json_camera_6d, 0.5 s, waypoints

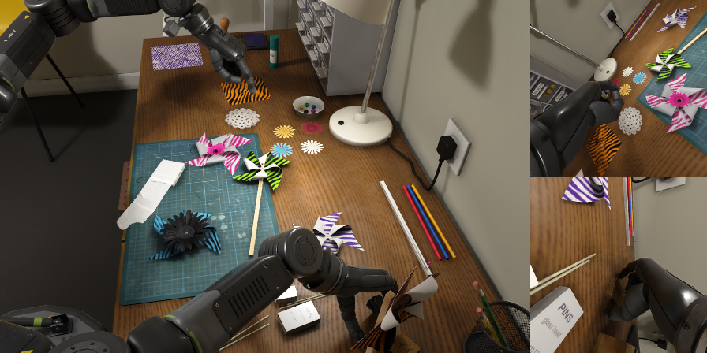R 185 243 757, 39 90 18, 78 -43 46, 45, tips 15 6 124, 15 88 125, 6 44 73, -10 42 62, -22 41 57. L -87 -219 1104, 0 74 67, -98 -15 16, 0, tips 33 -78 94, 29 -110 121, 5 -41 64, -10 -38 59, -22 -38 55. Camera 1454, 0 -74 -68
{"right": {"position": [0.185, 0.243, 0.757], "rotation": [-0.494, 0.042, 0.868, 0.776, -0.430, 0.462], "gripper": 0.045, "thumb": [0.015, 0.006, 0.124], "index": [0.015, 0.088, 0.125], "middle": [0.006, 0.044, 0.073], "ring": [-0.010, 0.042, 0.062], "little": [-0.022, 0.041, 0.057]}, "left": {"position": [-0.087, -0.219, 1.104], "rotation": [-0.217, 0.659, -0.720, -0.976, -0.146, 0.161], "gripper": 0.000, "thumb": [0.033, -0.078, 0.094], "index": [0.029, -0.110, 0.121], "middle": [0.005, -0.041, 0.064], "ring": [-0.010, -0.038, 0.059], "little": [-0.022, -0.038, 0.055]}}

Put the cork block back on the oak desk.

{"right": {"position": [0.185, 0.243, 0.757], "rotation": [-0.495, 0.041, 0.868, 0.776, -0.430, 0.462], "gripper": 0.005, "thumb": [0.016, 0.030, 0.122], "index": [0.017, 0.064, 0.123], "middle": [0.006, 0.043, 0.071], "ring": [-0.010, 0.041, 0.062], "little": [-0.020, 0.039, 0.056]}, "left": {"position": [-0.087, -0.219, 1.104], "rotation": [-0.217, 0.658, -0.721, -0.976, -0.145, 0.161], "gripper": 0.000, "thumb": [0.033, -0.078, 0.094], "index": [0.029, -0.109, 0.121], "middle": [0.005, -0.041, 0.064], "ring": [-0.010, -0.038, 0.059], "little": [-0.022, -0.038, 0.055]}}
